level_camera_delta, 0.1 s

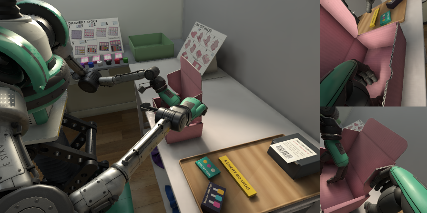R 97 433 522, 22 90 38, 47 -44 77, 34, tips 15 22 124, 21 71 126, 4 71 126, -13 71 121, -27 74 109. L 31 549 668, 0 100 0, -83 0 56, 32, tips 15 -21 124, 21 -67 124, 4 -70 125, -12 -72 122, -28 -74 110. Base. Camera 1346, -2 59 81, 100 3 0

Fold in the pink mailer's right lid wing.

R497502522499520500501t500500500i501501500r500500500l500500500 L499518501500500500496t500494500i500499501m500499501r500499500l500499500 B500500500
